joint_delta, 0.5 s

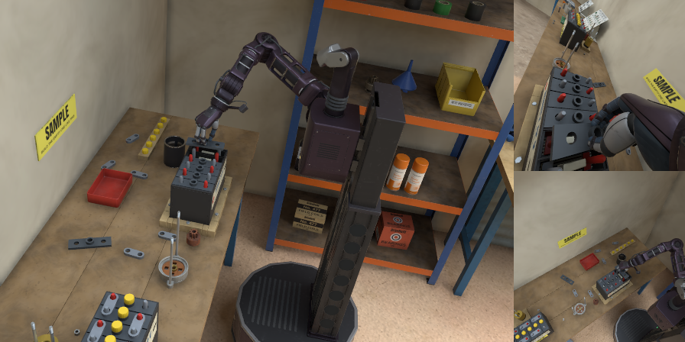R joints 116 33 -106 118 85 -49 40, 443 25 1009, 0 -1 -100, 63 78 0, 16, tips 11 24 104, 20 50 105, 6 55 106, -9 36 47, -18 35 43. Torso joints 606. Base. Camera 195 1495 2011, 4 -80 -59, -98 -14 13

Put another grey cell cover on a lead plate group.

R487499494505476507513485t503519494i498493497m499488495r500500500l500500500 B500500500
